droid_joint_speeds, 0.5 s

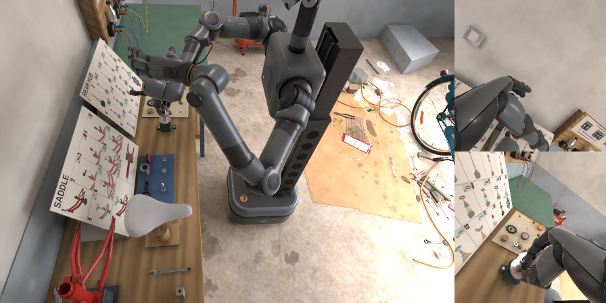R joints 103 16 -98 70 99 -105 168, 592 13 948, 8 1 -100, -11 -99 -2, 27, tips 14 23 123, 24 50 118, 6 83 125, -14 68 121. L joints 32 58 15 115 -105 57 -96, 549 173 1320, 39 -91 -16, -92 -38 -8, 96, tips 17 13 122, 29 -106 123, 6 -107 125, -18 -107 121. Torso joints 619. Base. Camera 406 875 1754, -9 -60 -79, -100 7 7

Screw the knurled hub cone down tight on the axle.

[0.13, 0.12, -0.17, 0.31, -0.10, 0.25, -0.27, 0.48, 0.005, 0.001, 0.001, 0.003, 0.021, -0.001, 0.000, -0.004, -0.002, -0.001, 0.003, 0.000, -0.02, -0.01, 0.01, -0.02, 0.02, -0.01, -0.03, 0.00, 0.000, 0.000, 0.000, 0.000, 0.000, 0.000, 0.000, 0.000, 0.000, 0.000, 0.000, 0.000, 0.001, 0.000, 0.000, -0.012]
